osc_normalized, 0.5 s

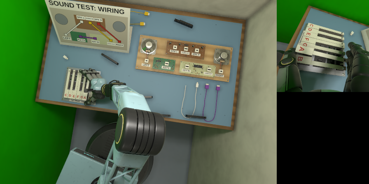R 480 336 44, -15 72 -68, 92 36 18, 152, tips 0 -97 174, 30 89 178, 0 90 178, -30 97 175. Base. Camera 500 14 1205, 6 3 -100, 39 -92 -1

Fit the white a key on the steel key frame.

[-0.005, -0.019, -0.032, 0.041, -0.130, 0.056, -0.98, 0.000, 0.021, 0.009, 0.000, 0.013, -0.007, 0.000, 0.009, -0.004, 0.000, -0.010, 0.008, 0.000, 0.000, 0.000]
